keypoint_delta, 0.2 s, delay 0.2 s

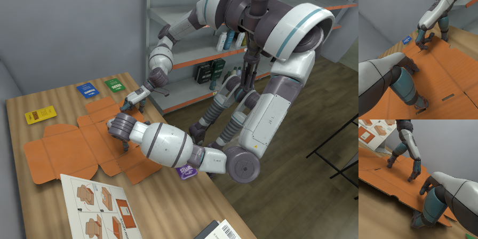R -156 763 707, -27 94 -22, -74 -34 -58, 30, tips 23 23 134, 25 92 135, 8 54 93. L -176 757 539, 0 100 0, 61 0 -80, 95, tips 21 0 153, 31 -115 155, 5 -115 154. Base. Camera 1562, 10 73 68, 99 -14 0

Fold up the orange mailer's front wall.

R471462477496498499503501505t501501499i500500500m500500499 L499512501507497493501502500t500500500i499499500m501499501 B500500500
